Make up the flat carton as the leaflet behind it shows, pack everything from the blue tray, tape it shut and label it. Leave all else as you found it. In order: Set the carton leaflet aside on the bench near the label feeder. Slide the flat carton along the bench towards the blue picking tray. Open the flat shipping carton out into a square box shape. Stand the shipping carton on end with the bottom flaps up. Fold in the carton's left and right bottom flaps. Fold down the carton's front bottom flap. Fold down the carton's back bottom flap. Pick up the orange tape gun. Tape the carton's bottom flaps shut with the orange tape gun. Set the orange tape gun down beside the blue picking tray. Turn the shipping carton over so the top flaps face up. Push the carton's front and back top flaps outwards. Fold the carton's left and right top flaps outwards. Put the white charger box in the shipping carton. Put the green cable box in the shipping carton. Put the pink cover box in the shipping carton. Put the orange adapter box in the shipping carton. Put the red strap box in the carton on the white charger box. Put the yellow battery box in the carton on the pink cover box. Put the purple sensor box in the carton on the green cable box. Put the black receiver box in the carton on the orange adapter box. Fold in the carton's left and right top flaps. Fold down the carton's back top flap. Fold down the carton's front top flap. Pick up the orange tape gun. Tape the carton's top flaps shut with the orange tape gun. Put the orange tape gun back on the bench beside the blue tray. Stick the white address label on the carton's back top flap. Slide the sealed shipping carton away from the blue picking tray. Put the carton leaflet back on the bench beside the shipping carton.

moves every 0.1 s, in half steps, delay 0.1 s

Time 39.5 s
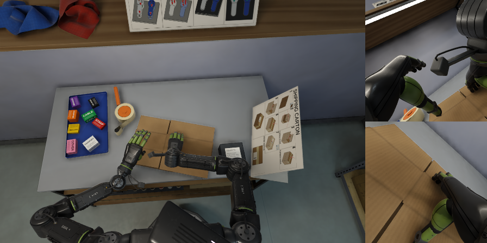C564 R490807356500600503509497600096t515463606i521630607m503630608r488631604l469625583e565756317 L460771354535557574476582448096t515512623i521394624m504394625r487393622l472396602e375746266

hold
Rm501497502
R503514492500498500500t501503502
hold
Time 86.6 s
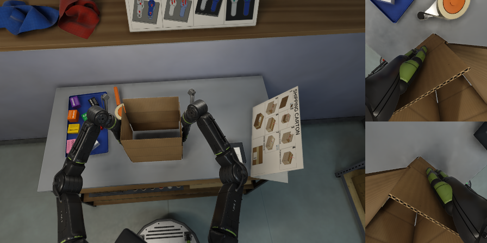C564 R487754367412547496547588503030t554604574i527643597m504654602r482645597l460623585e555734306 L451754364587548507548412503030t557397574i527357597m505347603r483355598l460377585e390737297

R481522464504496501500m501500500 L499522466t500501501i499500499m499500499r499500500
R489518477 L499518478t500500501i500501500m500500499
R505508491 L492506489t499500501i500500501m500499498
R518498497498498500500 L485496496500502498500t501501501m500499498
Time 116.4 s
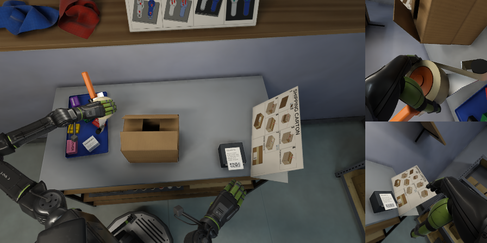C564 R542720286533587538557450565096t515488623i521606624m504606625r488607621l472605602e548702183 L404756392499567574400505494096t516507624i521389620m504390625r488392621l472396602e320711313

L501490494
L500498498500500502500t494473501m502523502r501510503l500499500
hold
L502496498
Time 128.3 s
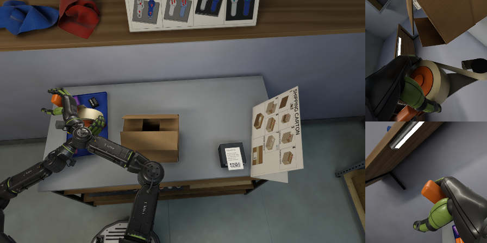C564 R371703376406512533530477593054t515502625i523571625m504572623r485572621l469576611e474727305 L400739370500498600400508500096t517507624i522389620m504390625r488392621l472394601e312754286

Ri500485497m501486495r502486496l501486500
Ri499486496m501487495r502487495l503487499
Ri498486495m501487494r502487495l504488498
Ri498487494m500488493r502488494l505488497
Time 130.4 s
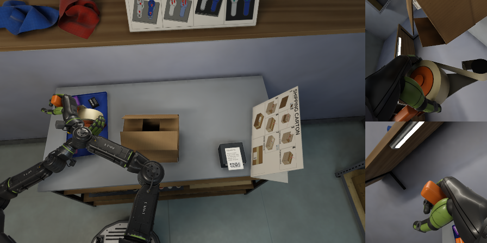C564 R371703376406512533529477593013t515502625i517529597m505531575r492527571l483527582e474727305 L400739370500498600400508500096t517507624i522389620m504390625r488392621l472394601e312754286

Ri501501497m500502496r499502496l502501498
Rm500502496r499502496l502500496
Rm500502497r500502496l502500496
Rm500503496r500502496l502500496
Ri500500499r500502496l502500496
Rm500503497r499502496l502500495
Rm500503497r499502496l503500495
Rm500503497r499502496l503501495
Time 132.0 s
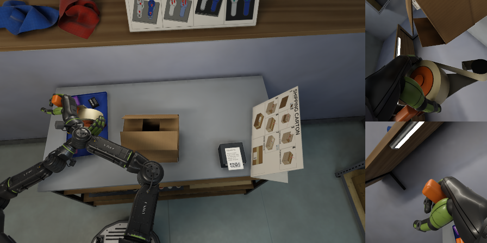C564 R370703376406512533530477592001t517517625i518530594m505536567r491531564l480529567e473727305 L400739370499498600400507500096t516507624i522389620m505390625r488392621l472394601e312754286

Rt503531497l501501499
Rt504533491r501503496
Rt501535485i500498498l502500501 Lt496472501i497519505
Rt502534484r500502496
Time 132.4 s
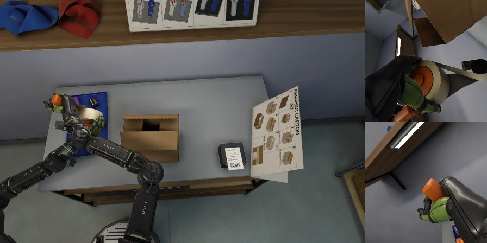C564 R370703376407512533530476592000t518535623i519534596m505537567r492532564l481529567e473727305 L400738370499498600400507499096t516507624i522389620m505390625r488392621l472394601e312754286

Rt503532482i499495496m500503497
Rt504530481i499493495r498502495
Rt504529481i499492494l501501501
Ri499490493m500502496r497501495
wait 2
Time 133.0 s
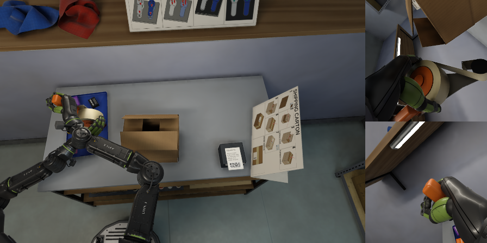C564 R370703376407512533530476592000t518545616i520538595m505537567r490532564l480530568e473727305 L400739370499498600400507499096t516507624i522389620m505390625r488392621l472394601e312754286

L500498498t498486502i499509503m501511502r501506502
Lt501500500i500500501m500500501r500500501
Lt500502500i500498499m500498499r500498499l500498499
Lt500503500i499497497m500496497r500497498l500495497
Lt499509497i499491492m500491493r500492494l500491493
Lt499519490i498487489m499487488r499486490l499487489
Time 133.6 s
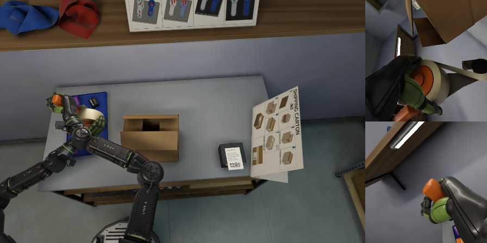C564 R371703376406511533530477592000t518545616i520538595m505537567r489532564l480530568e473728305 L400738370499498600400507500096t517515622i522381614m505383620r488385617l472388597e312754286

Lt502522486i499486490m499492493r499491493l499492493
Lt499512492i500492495r499495496
Lt498502498i500499501m500501501l500499499
R501496496 Li500505505
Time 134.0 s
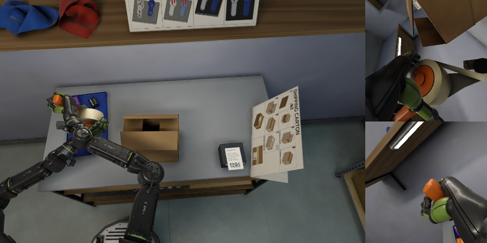C564 R371703376406511533530477593000t518545616i520538595m505537567r489532563l480530568e473728305 L400738370500498600400508500096t516530613i521371608m504377615r487377611l471381591e312754286

Lt499498501i500508507
hold
Lt500499500
hold
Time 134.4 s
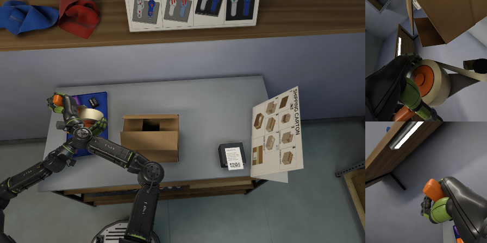C564 R371703376406511533530477593000t518545616i520538595m505537567r489532563l480530568e473728305 L400739370500498600400508500096t515528613i521379614m504378615r487377611l471381591e312754286

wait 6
L503496495
hold
hold
hold
L502496471500496502500
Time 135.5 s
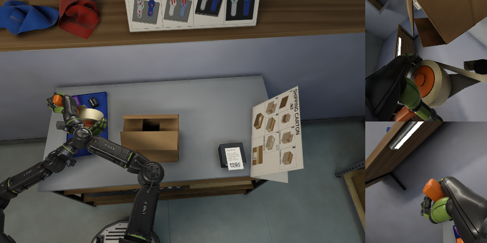C564 R371703376406511533530477593000t518545616i520538595m505537567r489532563l480530568e473728305 L400738369500498600400508500096t515528613i521379614m504378615r487377611l471381591e312754286

L505498447501492504500
L507504436501492504500
L507510436500494502500
L511522436
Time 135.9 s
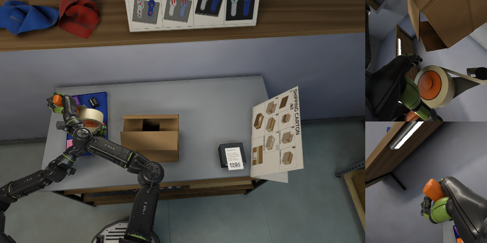C564 R371703375406511533530477593000t518545616i520538595m505537567r489532563l480530568e473728305 L401740356495498600400505495096t515528613i521379614m504378615r487377611l471381591e312758283

L513530437500498500500
L508522458
hold
hold
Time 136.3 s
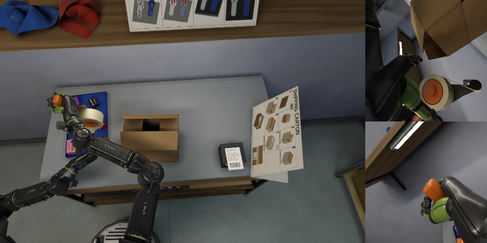C564 R371703375406511533530477593000t518545616i520538595m505537567r489532563l480530568e473728305 L403744349494498600400505494096t515528613i521379614m504378615r487377611l471381591e312764279

hold
L502498498
hold
L504498497
hold
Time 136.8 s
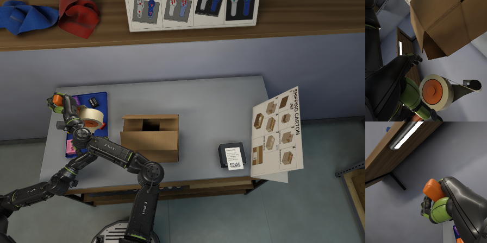C564 R371703376406511533530477593000t518545616i520538595m505537567r489532563l480530568e473728305 L403744349494498600400505494096t515528613i521379614m504378615r487377611l471381591e313764279

L502500498
hold
hold
R515452492499504492500 Lt500497502i500506504m500507504r500506504l500506505
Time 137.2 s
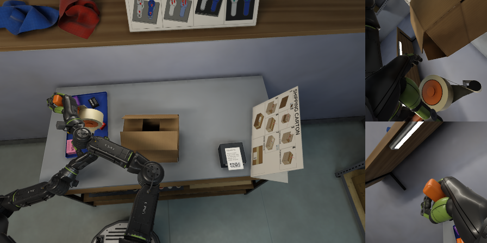C564 R371703376406511533530477593000t518545616i520538595m505537567r489532563l480530568e473728305 L403745349494498600400505494096t515528613i521379614m504378615r487377611l471381591e313764279

R530406486500506488500 Lt500489507i500512508m500513508r500512508l500512509
R540388482500506486500e528396496 L501494496t500489507i500512508m500512508r500512508l500511509
R544400484500506486500e533402487 Lt500491505i500512507m500512506r500511507l500511508
R557416488500504488500e538422482 L497494496i500506503m500505503r500510503l500505504
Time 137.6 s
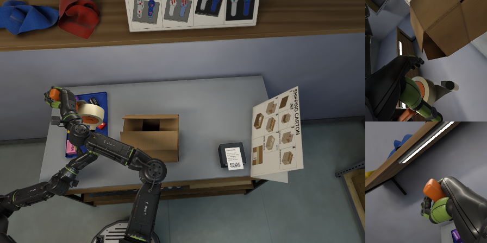C564 R377686373408516537532475591000t518545616i520538595m505537567r489532563l480530568e479710304 L403744349494498600400505494096t515519620i521389622m504389623r487389619l471392600e313764279

R572436492498504488500e549446477 L494492499t500496502i500506502m500505501r500505502l501504503
R590452493499502490500e565464471 L494488499t500495503i500504502m500504501r500504500l500502501
R600468494e574476465 L494488499t500496502
R607476497499500494500e577482459 L493484497t500495502m500502500
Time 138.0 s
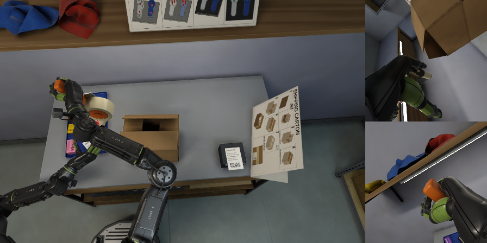C564 R394674372410521539533473591000t518545616i520538595m505537567r489532564l480530568e493703298 L402743349494498600400505494096t515514622i521398626m504396625r488396621l472398603e311763279

R606478495e571486458 L493482497498500498500i500501500m500501500
R604482495499500494500e566494456 L498484498493496495500t500490503i500505502m500503500
R600484496e560494455 L504484501490492487500t500498501i500499500m499500500
R598488496e556496454 L513482506483488478500i500498500m500499500
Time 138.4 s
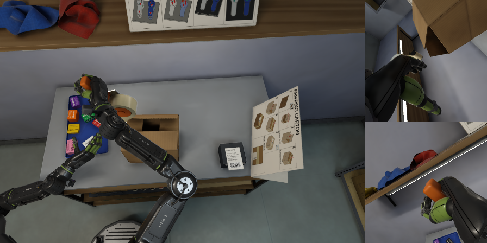C564 R417670372411522539533473591000t518545616i520538595m505537567r489532564l480530568e508701288 L401740349492502600401508492092t515507625i521400626m504399626r488397621l472398603e313762281

R596492496e548498457 L521482509474484471500t500503499
R592496495e543504460 L530480512467480464500
R590498495e539512462 L536480513462476461500
R590498495500500498500e535512463 L536478513462474459500
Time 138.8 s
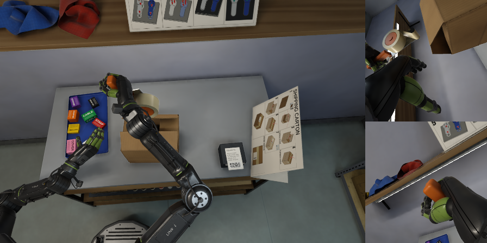C564 R438669372411522539533473591000t518545616i520538595m505537567r489532564l480530568e518703279 L406737352482526595407527475096t515508624i521397625m504397625r488397621l472398603e330764288

R588498496e530514467 L534478515462474457500
R584500496e524518472 L533482516462476459500e581474531
R578500495500500498500e521520477 L532480514464476461500e562452536
R568504494e518520481 L528482514466478462500e553452531
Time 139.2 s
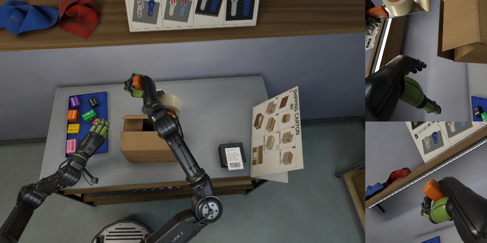C564 R461670372410521539533473590000t518545616i520538595m505537567r489532563l480530568e524707272 L415735356479562576428543445096t515509624i521397625m504397625r488397621l472398603e348759294

R558506496500498498500e512518486 L528484514469480464500e548456524
R546510495e510518488 L526490512471482468500e535456521
R536512495500500498500e508516489 L526490510474482471500e525452521
R526514496498500500500e507514491 L523492509476484473500e517452520
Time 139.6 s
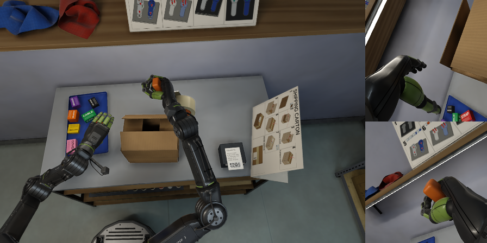C564 R472672372410520539533474591000t518545616i520538595m505537567r489532563l480530568e527711269 L421734358486579559447544428096t515509624i521397625m504397625r488397621l472398603e356749299

R522516497 L523492509478486473500e512454516
R521516495500500500500 L522494511478486475500e512454514
R521516495 L524494511478484475500e514454512
R522518497500500500500 L523496509476484473500e512456510
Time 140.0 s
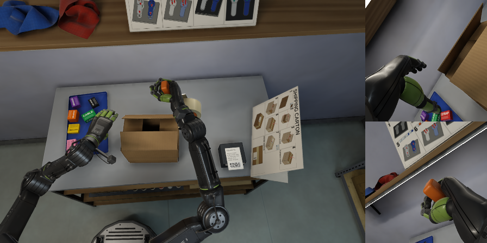C564 R477677372409517538534475591000t518545616i520538595m505537567r489532564l480530568e529714266 L427733361496590543464539415096t515509624i521397625m504397625r488397621l472398603e359739302

R524516497 L523494509476486473500e511458508
R521516495498500500500 L521494509478486475500e511460507
R521514495 L521494509478486475500e513458506
R521516495500500500500 L523494509478486475500e511458505
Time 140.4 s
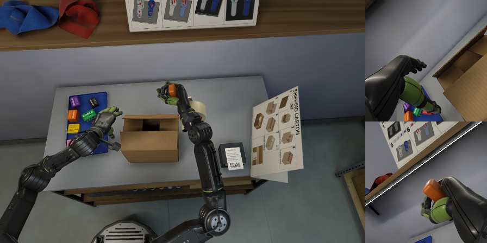C564 R484681372409515538534476591000t518545616i520538595m505537567r489532563l480530568e530717264 L434733363512596524483526405096t515509624i521397625m504397625r488397621l472398603e361730304

R522518497500500500500 L523496509478484475500e512460502
R522516497500500500500 L523496509478484473500e514462502
R521520495500500500500 L519498507478486475500e510468501
R516542496498500502500 L513504506483490480500e510478501
